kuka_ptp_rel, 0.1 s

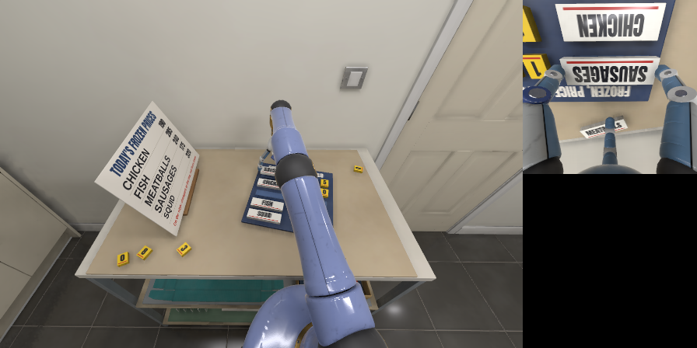R joints -17 65 -27 38 25 80 -47, 696 93 57, 0 0 -100, 68 73 0, 127, tips 0 -76 148, 66 38 148, -54 32 151. Torso joints 505. Base. Camera 21 152 682, 70 1 -71, 1 -100 0

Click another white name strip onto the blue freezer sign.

PTP_REL {A1 -0.53, A2 0.07, A3 -0.21, A4 0.60, A5 -0.30, A6 -0.54, A7 0.19}
GRIP(111.8)
